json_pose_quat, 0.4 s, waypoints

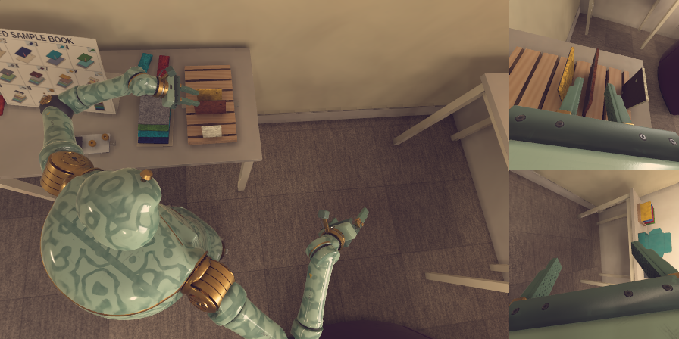R 478 -488 204, 82 -21 -53, 46 -30 84, 110. L 521 202 156, 55 -62 -57, -75 -66 0, 35. Base. Camera 166 -213 1102, 27 8 -96, 59 -80 10
{"right": {"position": [0.478, -0.488, 0.204], "rotation": [0.357, 0.734, 0.474, 0.331], "gripper": 0.110}, "left": {"position": [0.521, 0.202, 0.156], "rotation": [0.192, 0.807, -0.362, 0.425], "gripper": 0.035}, "base": [0.000, 0.000, 0.000]}

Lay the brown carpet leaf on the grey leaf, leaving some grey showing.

{"left": {"position": [0.540, 0.181, 0.119], "rotation": [0.192, 0.806, -0.362, 0.426], "gripper": 0.034}}
